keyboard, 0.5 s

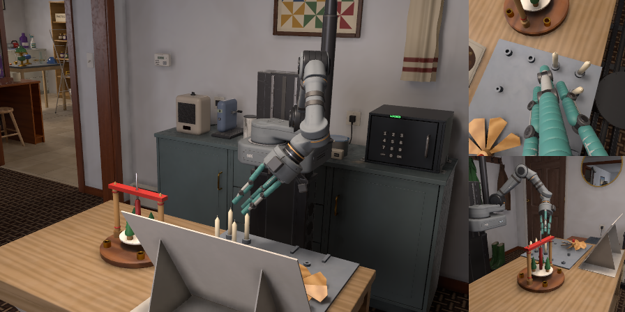R 33 517 1297, -66 75 0, -37 -33 87, 32. Base. Camera 675, 0 27 96, 100 -2 0

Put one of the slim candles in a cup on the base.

> d13 f9 w1 q1 j1
